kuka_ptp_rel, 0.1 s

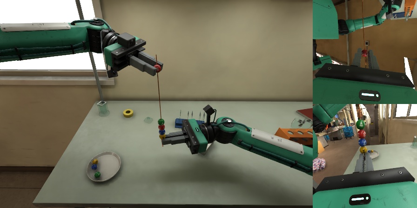R joints 62 50 -74 115 -25 39 -86, 472 -25 129, -18 98 -4, 98 18 4, 4. L joints 122 34 -111 92 11 71 85, 500 8 363, -53 -81 -25, 82 -57 12, 19. Torso joints 512. Base. Head 1 35. Camera 143 0 500, 82 1 -57, 1 -100 0

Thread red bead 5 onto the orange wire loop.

R: PTP_REL {A1 -0.09, A2 -0.03, A3 -0.02, A4 -0.06, A5 -0.02, A6 0.02, A7 -0.09}
R: GRIP(0.0)
L: PTP_REL {A1 -1.18, A2 0.35, A3 -0.42, A4 1.59, A5 -0.80, A6 -1.54, A7 -1.69}
L: GRIP(16.0)
SET_torso({t1 0.9})
